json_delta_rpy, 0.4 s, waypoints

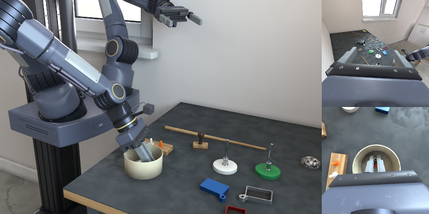R 465 -199 26, 50 15 -85, 28 -96 0, 9. L 367 171 375, 83 -51 -20, -52 -85 1, 110. Camera 911 -886 515, -48 80 -36, 85 52 2

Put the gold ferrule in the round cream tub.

{"right": {"position": {"x": -0.2, "y": 0.1, "z": -0.6}, "rotation": {"roll": 0.1, "pitch": 0.3, "yaw": 0.0}, "grip": 0.22}}
